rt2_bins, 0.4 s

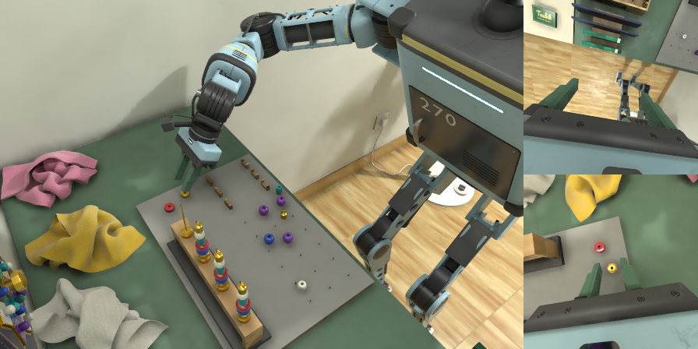R 605 -324 61, 52 0 -86, 0 -100 0, 34. L 356 325 352, 0 0 -100, 0 -100 0, 110. Base. Camera 821 311 743, -40 -57 -72, -82 57 0

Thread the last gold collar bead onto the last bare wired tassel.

0 129 129 104 128 128 128 177 128 128 128 128 128 128 0 128 128 128
